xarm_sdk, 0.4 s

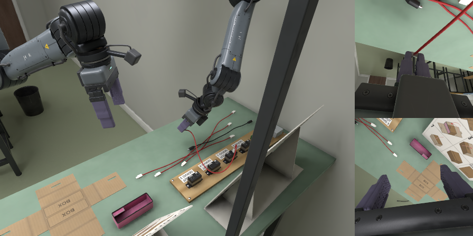R 375 78 371, 10 14 -99, 95 -32 5, 94. L 172 331 106, -33 -39 -86, 65 -76 10, 11. Base. Camera 878 81 708, -76 25 -60, 29 96 2
right.set_servo_cartesian([374.5, 78.3, 370.6, 177.3, -9.3, 71.8])
right.set_gripper_position(850)
left.set_servo_cartesian([172.2, 331.4, 105.8, 173.6, 30.0, 37.3])
left.set_gripper_position(97)
base.move(0.0, 0.0, 0.0)

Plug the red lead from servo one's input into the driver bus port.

right.set_servo_cartesian([374.4, 78.3, 370.5, 177.2, -9.1, 71.7])
left.set_servo_cartesian([185.1, 421.3, 116.8, 174.0, 13.9, 33.2])
left.set_gripper_position(0)
